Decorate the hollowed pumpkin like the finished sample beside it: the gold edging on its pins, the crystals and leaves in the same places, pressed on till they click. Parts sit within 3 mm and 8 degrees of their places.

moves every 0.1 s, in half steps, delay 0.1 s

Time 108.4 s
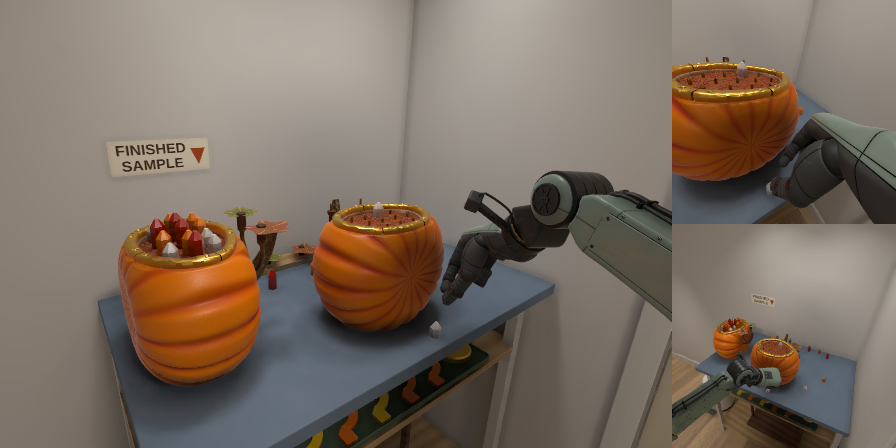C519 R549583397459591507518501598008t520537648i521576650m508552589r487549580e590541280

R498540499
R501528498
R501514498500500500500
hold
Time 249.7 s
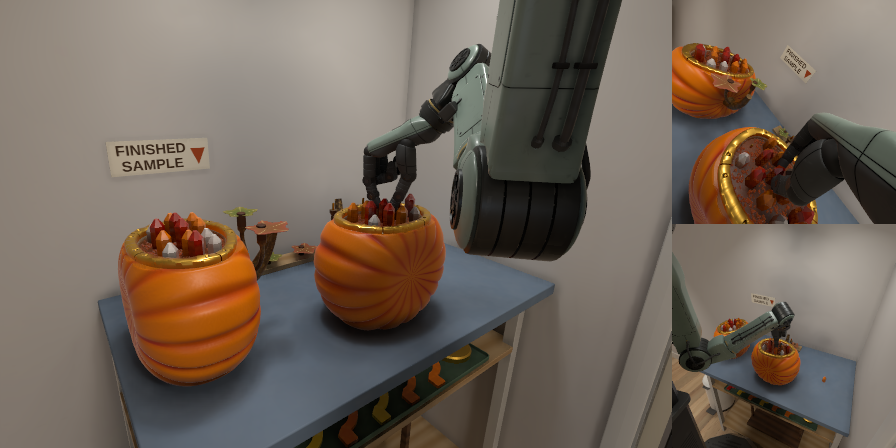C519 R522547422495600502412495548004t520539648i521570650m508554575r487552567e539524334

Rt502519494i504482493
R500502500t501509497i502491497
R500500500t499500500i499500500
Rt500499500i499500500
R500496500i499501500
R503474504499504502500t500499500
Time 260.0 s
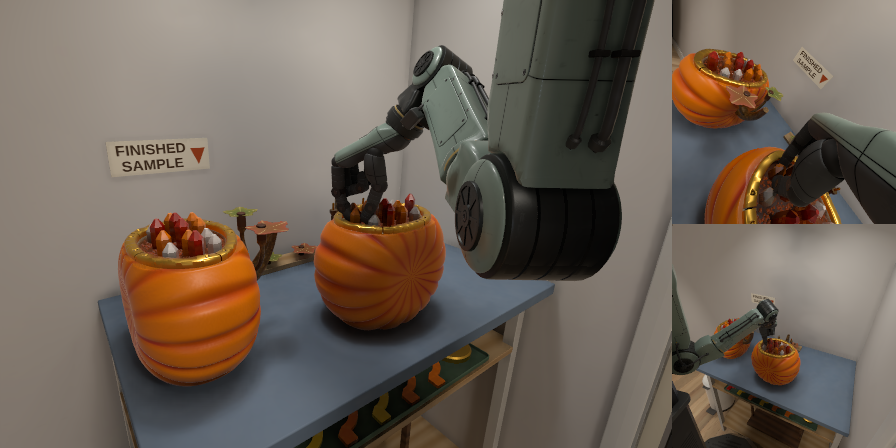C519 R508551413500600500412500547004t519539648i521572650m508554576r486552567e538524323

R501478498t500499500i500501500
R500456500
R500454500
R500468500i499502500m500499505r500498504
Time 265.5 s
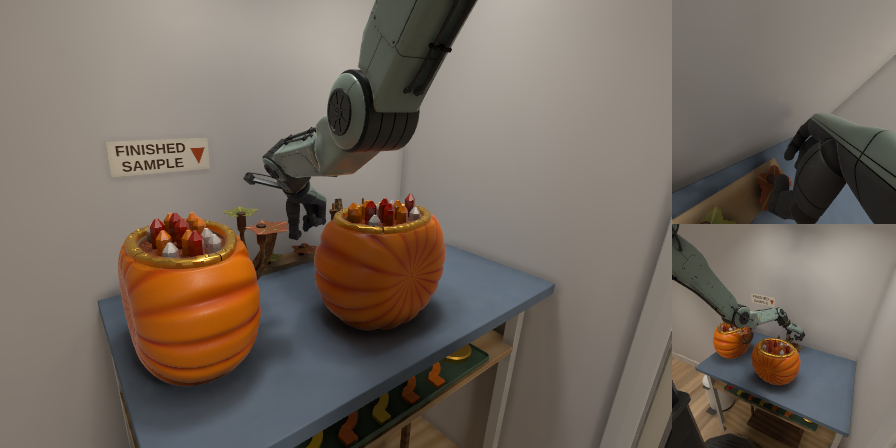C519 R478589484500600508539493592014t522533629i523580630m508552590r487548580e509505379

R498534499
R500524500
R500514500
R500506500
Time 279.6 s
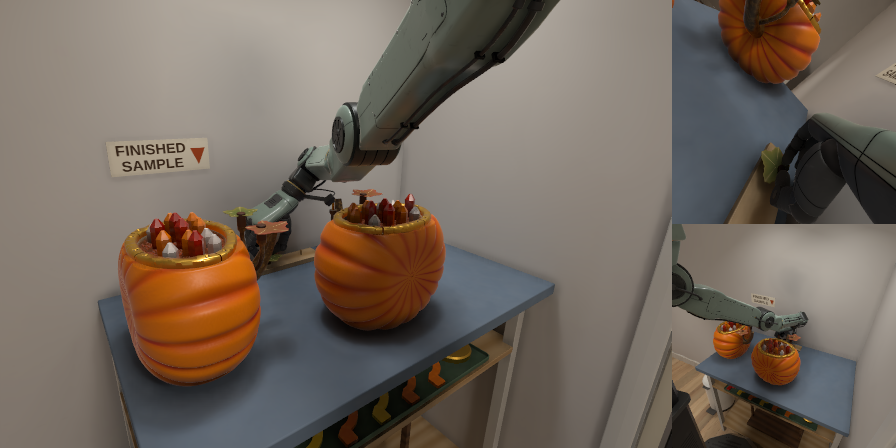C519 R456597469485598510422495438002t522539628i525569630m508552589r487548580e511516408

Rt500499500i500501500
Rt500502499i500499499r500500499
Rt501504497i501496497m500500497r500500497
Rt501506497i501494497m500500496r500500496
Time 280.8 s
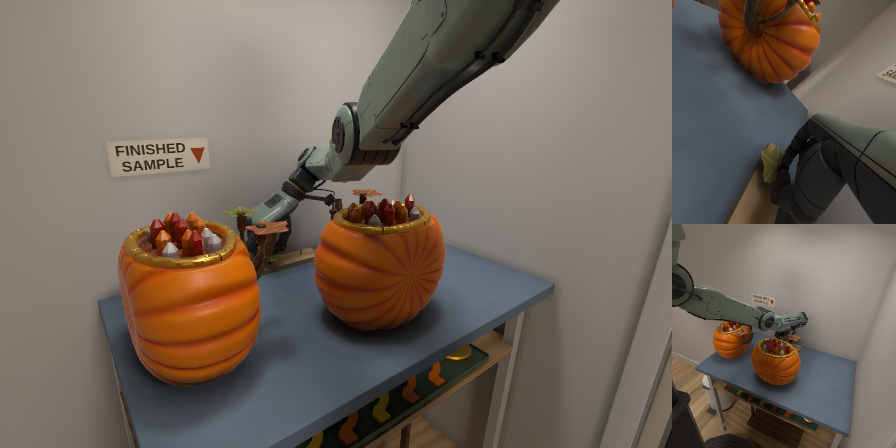C519 R456597469485598510422495438000t523540628i525568630m508552579r487549571e511516408

R497432496
R494418490
R491410486m500501499r500501498
R491410486498508499500
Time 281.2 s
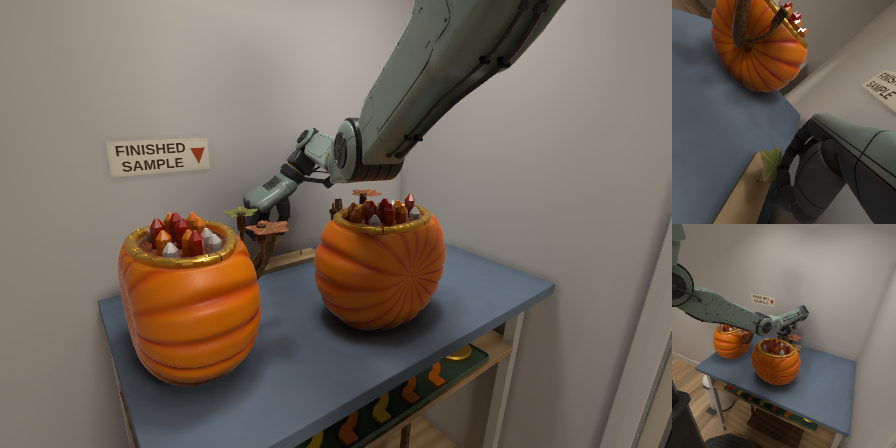C519 R455583468485598511422495438001t523540628i525568630m508553577r487550569e512522404

R490412485496516498500
R490414485496522498500
R492420485498532499500
R493426483498540499500
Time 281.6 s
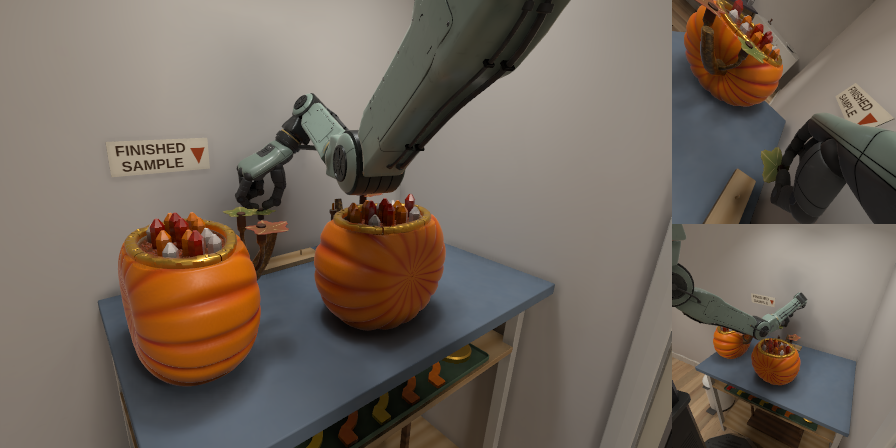C519 R453566466487598512417495445001t523540628i525568630m508554576r487551567e512526400

R494428481498546499500
R496428478498550499500
R499432472498552499500
R505438464501556498500
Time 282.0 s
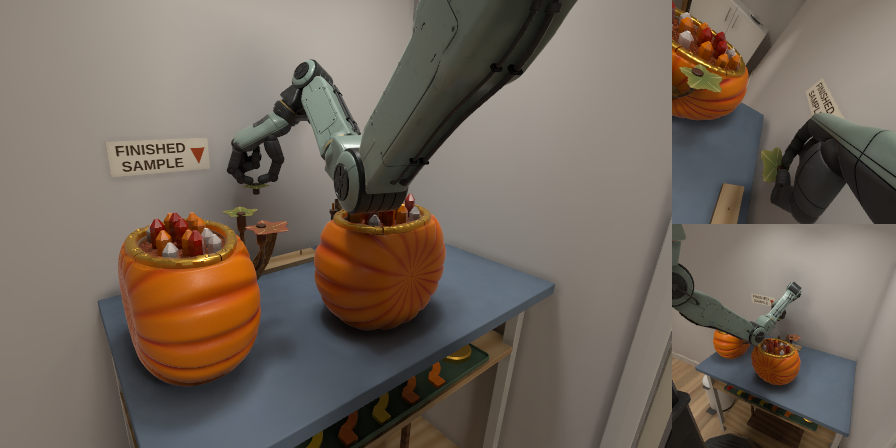C519 R452550462492599514404496473001t523540628i525568630m508554576r487551567e512533394

R513444459501558498500
R522456450500560500500
R531468446500560500500
R541482447500560500500
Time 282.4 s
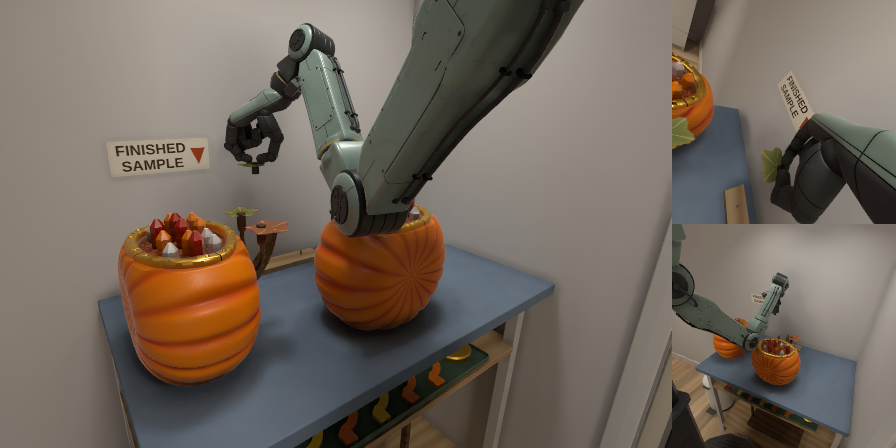C519 R455535452500599517403496522001t523540628i525568630m508554576r487551567e511540385

R554494454500562500500
R564506464498562499500
R569516476499560497500
R572522488499558497500
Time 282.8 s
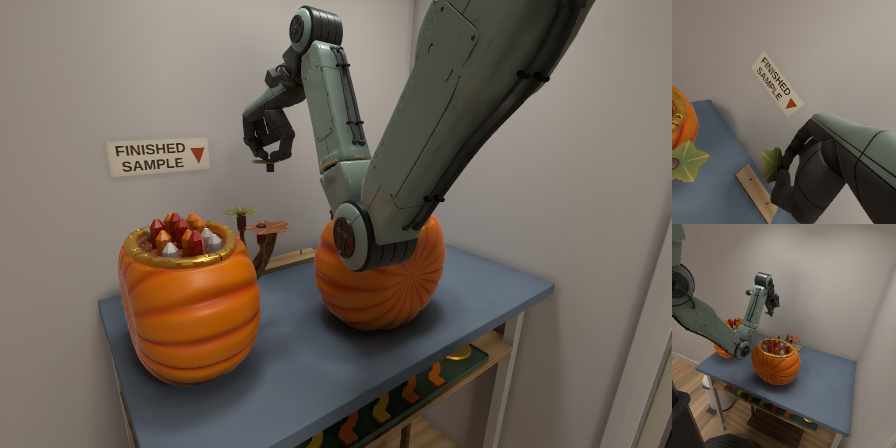C519 R467533442506599516424495564001t523540628i525568630m508554576r487551567e513548374

R572526500500554500500
R570528505501548498500
R567530506499542497500
R561528505499532497500
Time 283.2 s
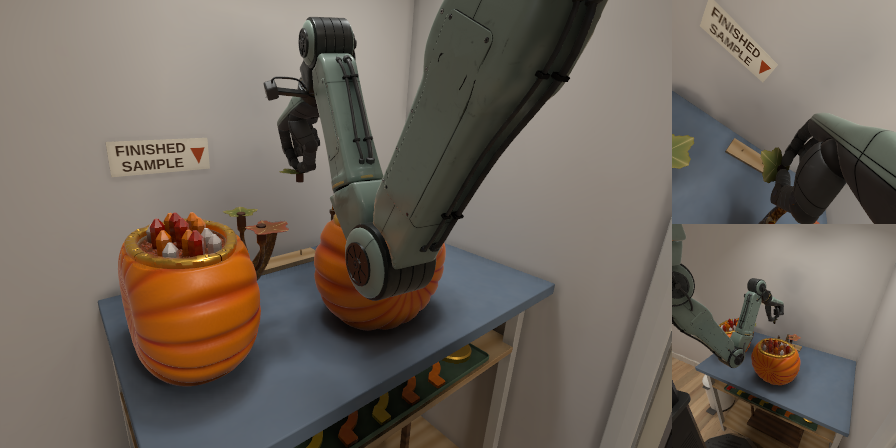C519 R483538441511599512456494589001t523540628i525568630m508554576r487551567e517553365

R552524505499522497500
R540518505
R528512503
R515508501
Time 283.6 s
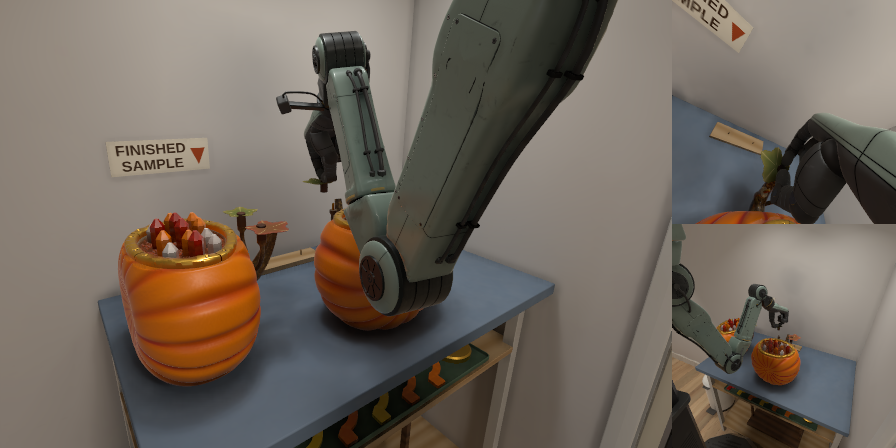C519 R494543442513599509472495596001t523540628i525568630m508554576r487551567e522555361

hold
hold
hold
hold
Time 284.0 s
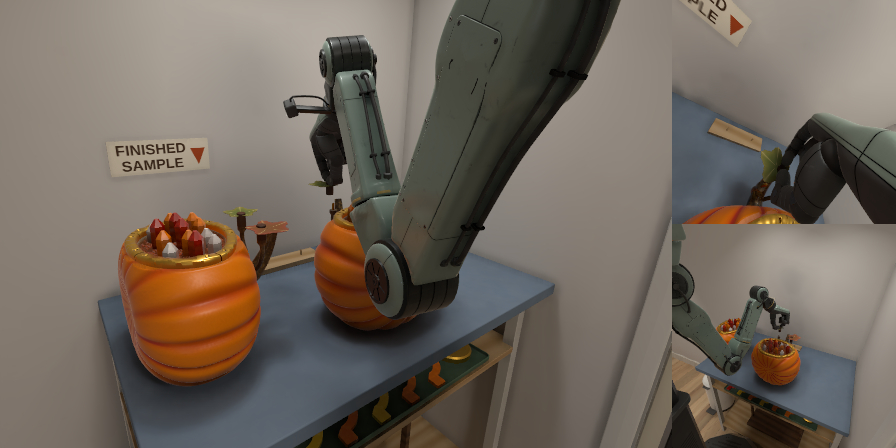C519 R497544442514599509472495596001t523540628i525568630m508554576r487551567e523556360

R508506493497498501500
R514512487496498503500
R511514488498498504500
R506512494
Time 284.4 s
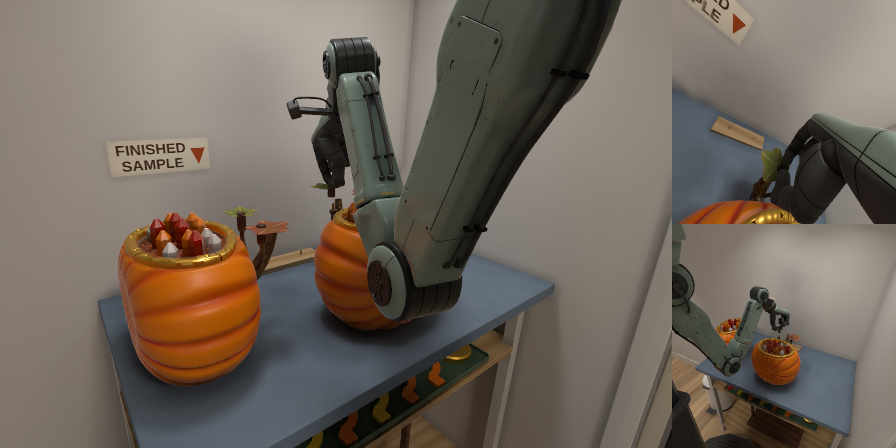C519 R497545441513599508471496596001t523540628i525568630m508554576r487551567e524556359

R501508498
hold
hold
hold
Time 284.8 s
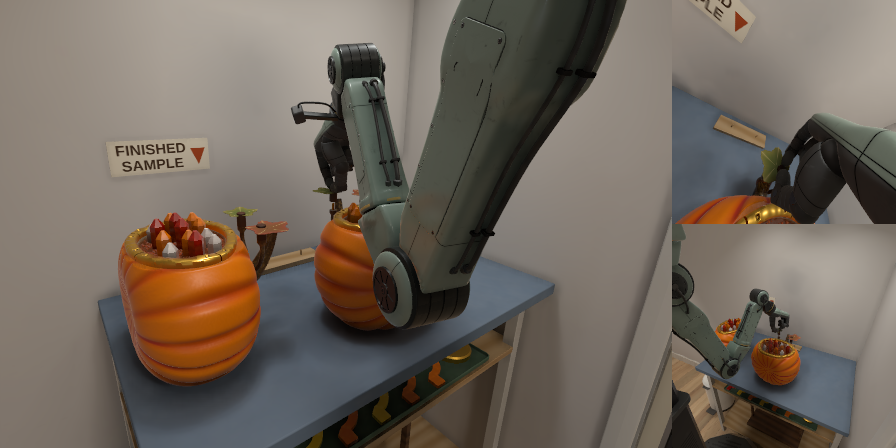C519 R498547440512599508470496595001t523540628i525568630m508554576r487551567e525557357

hold
R500502500
R501504503
R502508501
R500510500
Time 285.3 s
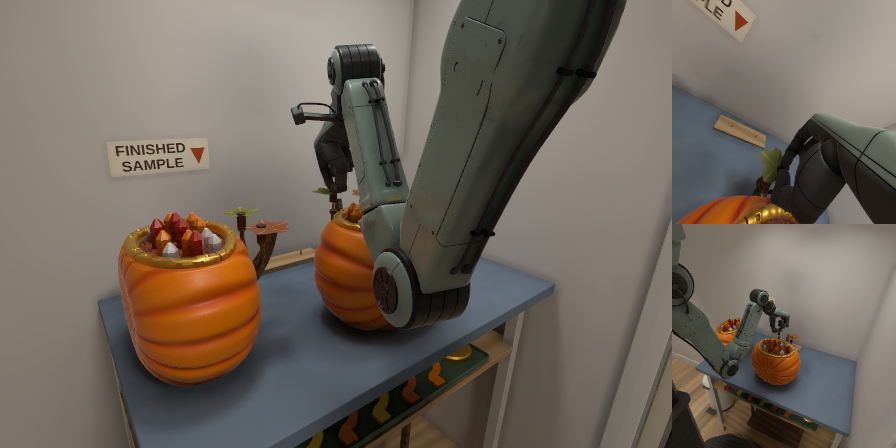C519 R499548440512599508470496595001t523540628i525568630m508554576r487551567e526557357

R500510500
R500512500
R500512500
R500510500
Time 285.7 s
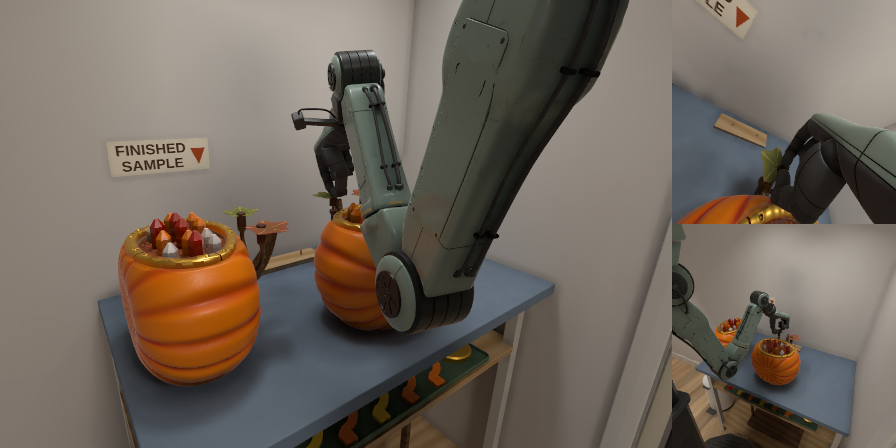C519 R499549440512599508470496595001t523540628i525568630m508554576r487551567e526558355

R500510500
R500512500
R500512500
R500516500
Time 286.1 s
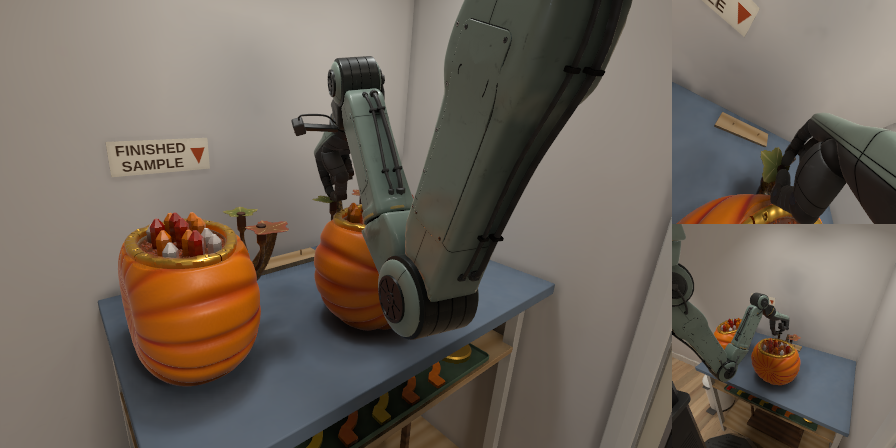C519 R499552440512599508470496595002t523540628i525568630m508554576r487551567e527558353

R500520500
R500522500
R499502502500500500500
R500500500498500499500
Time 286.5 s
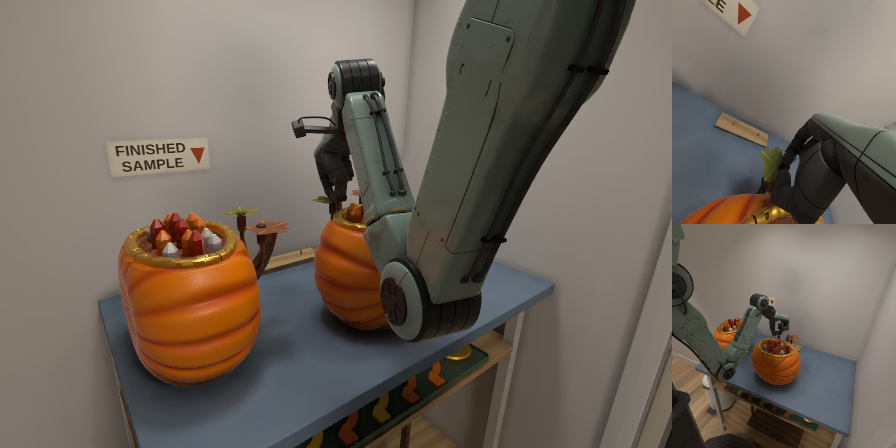C519 R498552440512599509471495595002t523540627i525568629m508554576r487551567e527559353

hold
hold
hold
hold
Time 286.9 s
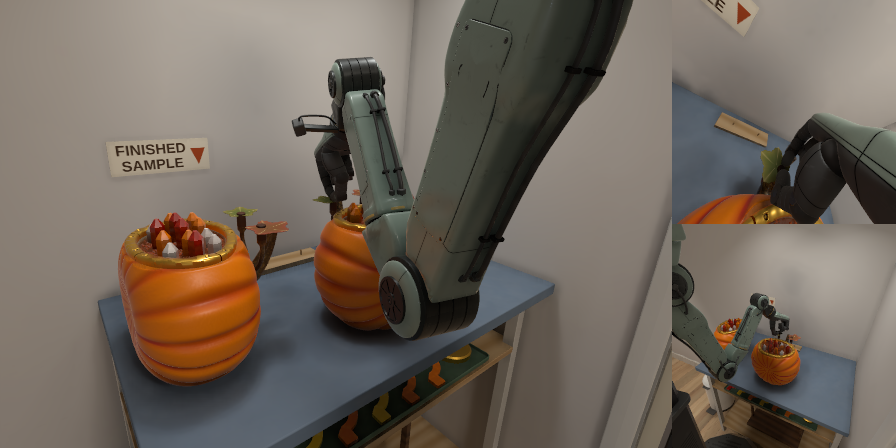C519 R499552440512599508471496596002t523540628i525567630m508554576r487551567e527559353

R500502500i501495498
R500500500t500503499i500498499
Rt500499500i500501500
R498496499
R497474496
R490450493t500497500i499504500m500499503r500499502
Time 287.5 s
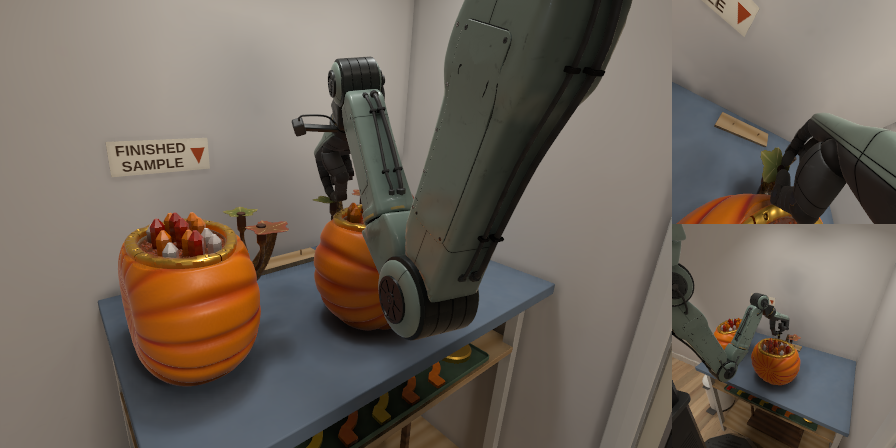C519 R498552440512599508471496595002t523540628i525568630m508554576r487551567e527558354

R468442479508500502500t500494500i499508500m500499507r500498506
R449448464513500505500t500492501i499511501r500497508
R446454456516500504500t500490501i499512501m500500507r500498508
R452460459516500504500t499489501i498512501m500500507r500499507
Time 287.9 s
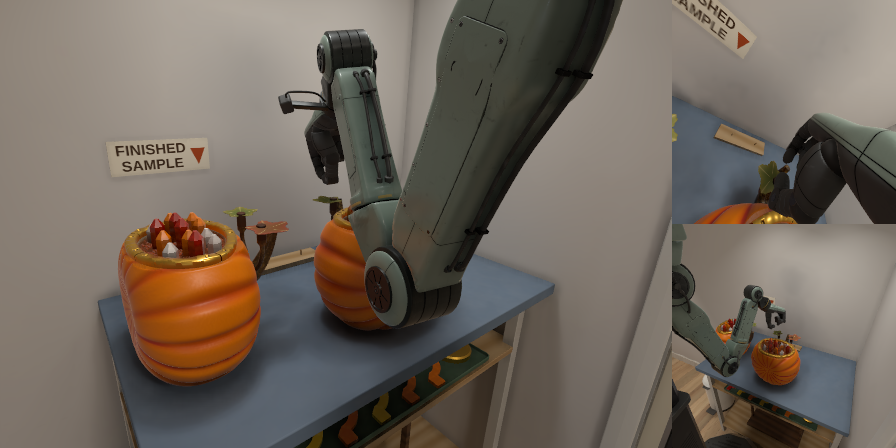C519 R492540436510599514471490595011t523534628i524576630m508553582r487549572e522557357

R459468467512500504500t498489504i498511501
R468474474507500504500i498508502m500500504
R476480481505500503500t499497502
R482486486
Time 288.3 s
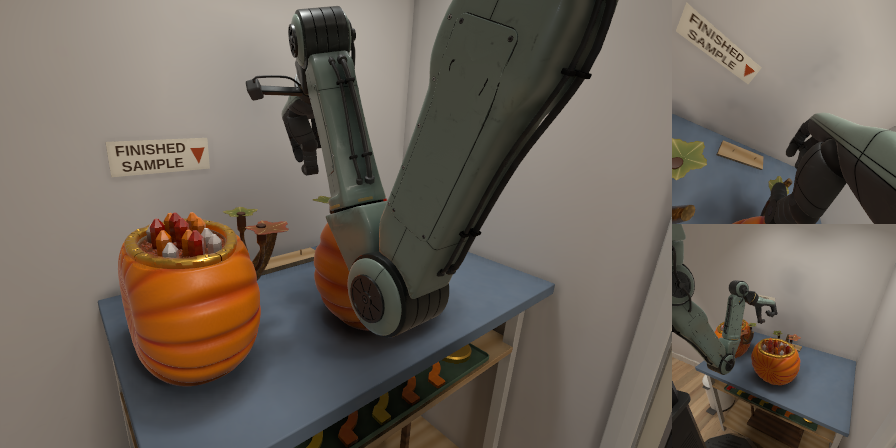C519 R483533428508597523471480594030t521522632i522589632m508553589r487548579e517557354

R491492491
hold
hold
hold
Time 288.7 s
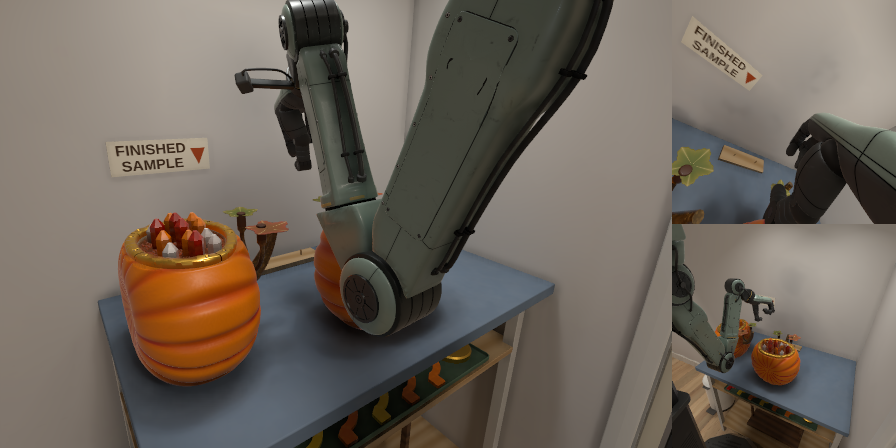C519 R481531426507597524472478593032t521521632i521591633m508553589r487548579e516556354

hold
hold
hold
hold
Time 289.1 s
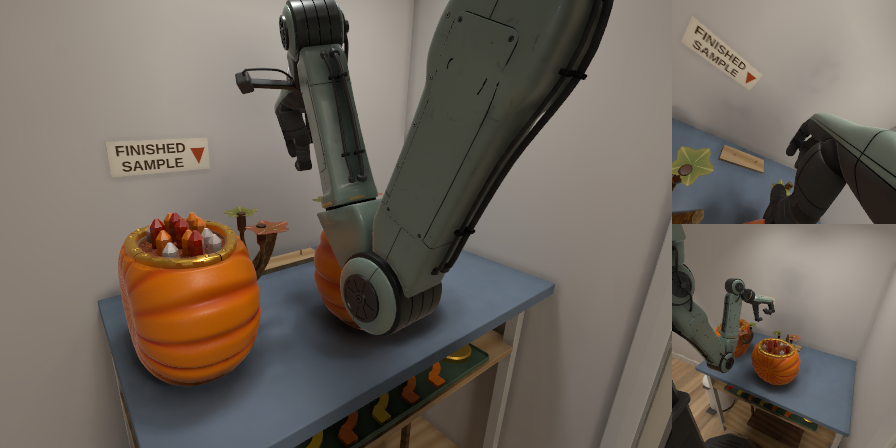C519 R481531426507597524471479593032t521521632i521591633m508553589r487548579e516556354

Rr500500501
hold
hold
hold
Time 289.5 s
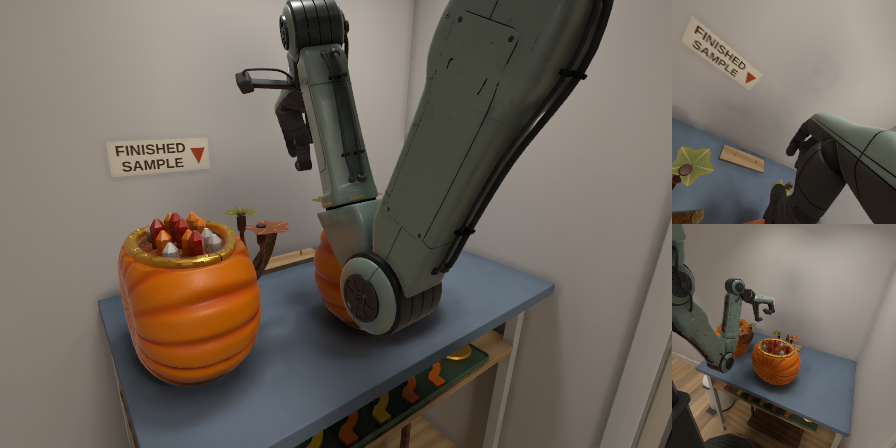C519 R481531426507597524471479593032t521521632i521591633m508553589r487548580e516556354

done
